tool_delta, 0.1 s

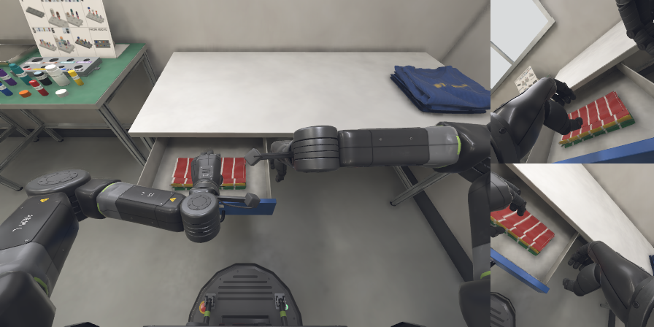R 90 423 284, 0 100 -5, -10 5 99, 29, tips 15 24 124, 21 69 125, 4 69 125, -12 69 122, -27 71 109. L -87 449 302, -5 88 47, 9 47 -88, 41, tips 15 -19 124, 21 -75 125, 4 -75 126, -13 -76 122, -27 -77 109. Base. Head 0 47. Camera 1298, 0 80 59, 100 0 0

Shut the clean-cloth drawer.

R500500500500500500501t500500500i500501500r499500500 L508521496509499499501t500500500l500500500 B500500500
